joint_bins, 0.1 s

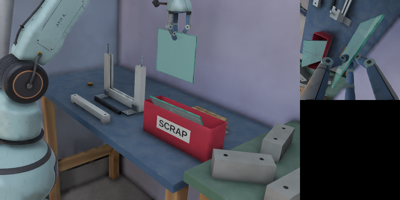R joints -12 18 62 -2 87 -2, 524 107 314, 3 1 -100, 97 25 3, 0, tips 0 -11 146, 6 4 146, -5 4 146. Torso joints 146. Base. Camera -85 -907 512, 42 83 -36, 90 -43 5

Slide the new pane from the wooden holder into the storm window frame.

118 126 127 125 132 138 26 128 128 128 128 128 128 128 128 128 128 128 128 128
